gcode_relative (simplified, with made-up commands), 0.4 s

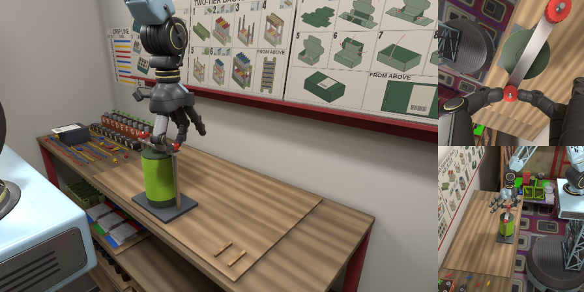R 510 142 993, 0 0 -100, 93 36 0, 22, tips 0 -25 157, 30 122 160, 0 20 160, -30 121 160. Base. Camera 81 -400 1275, 69 62 -38, 66 -75 -2

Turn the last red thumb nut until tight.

G91 G1 X-0.4 Y-0.3 Z-0.5 A0.0 B0.2 C-42.8 S6.2
M100 (thumb) 0.0 3.3 -0.9
M100 (index) 0.0 -8.4 6.4
M100 (middle) 0.0 -3.7 -1.2
M100 (ring) 0.0 -9.4 5.6
